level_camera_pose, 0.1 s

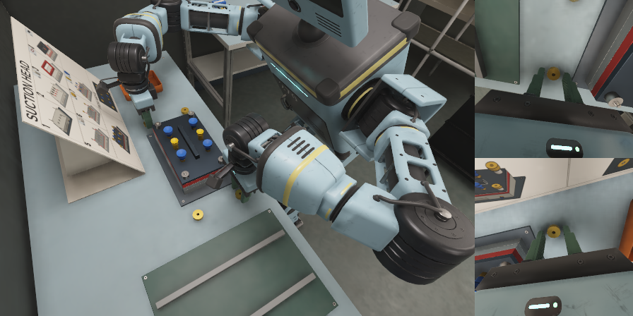R -246 565 571, 0 100 0, -50 0 87, 36. L 41 565 328, 1 100 0, -50 1 86, 36. Base. Camera 589, 5 79 61, 100 -6 0
R438641393500600500450500587036 L510641332501600500450501586036 B500500500

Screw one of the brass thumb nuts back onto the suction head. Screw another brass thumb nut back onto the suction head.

R438644393500600500450500587036 L510643332501600499450501586036
